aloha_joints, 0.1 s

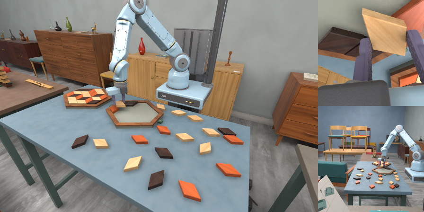R joints 49 39 32 122 -52 35 -54, 447 -178 64, 0 -1 -100, 88 -48 0, 41. Torso joints 537. Base. Camera 1046 361 469, -78 -40 -49, -47 88 2
[0.861, 0.687, 0.562, 2.133, -0.908, 0.605, -0.947, 0.57, 0.537, 0.000, 0.000, 0.000]

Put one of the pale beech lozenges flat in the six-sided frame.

[0.845, 0.674, 0.541, 2.180, -0.913, 0.561, -0.892, 0.45, 0.537, 0.000, 0.000, 0.000]
